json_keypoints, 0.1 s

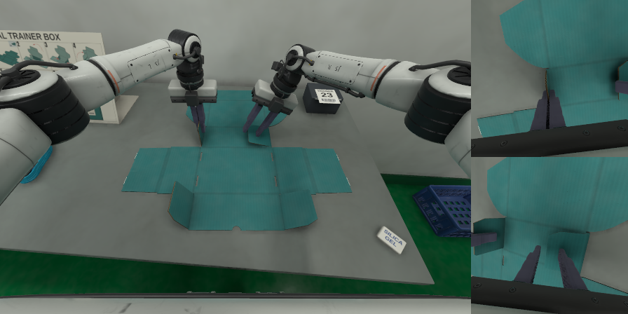R 618 -58 39, 0 40 -92, 0 -92 -40, 40. L 618 119 49, 0 0 -100, 0 -100 0, 2. Base. Head 0 52. Camera 146 0 484, 62 0 -78, 0 -100 0
{"right": {"points": [617.5, -105.9, 149.4, 617.6, -30.3, 51.5, 617.6, -85.4, 27.4]}, "left": {"points": [618.0, 119.3, 168.7, 618.4, 108.1, 48.7, 618.5, 130.1, 48.6]}, "base": [0.0, 0.0, 0.000], "head": [0.001, 0.901]}

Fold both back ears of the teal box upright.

{"right": {"points": [617.5, -109.9, 178.6, 617.7, -45.8, 72.8, 617.6, -103.3, 55.0]}, "left": {"points": [617.8, 119.6, 169.1, 618.3, 109.3, 49.2, 618.3, 129.5, 49.1]}, "base": [-0.1, 0.0, 0.000]}
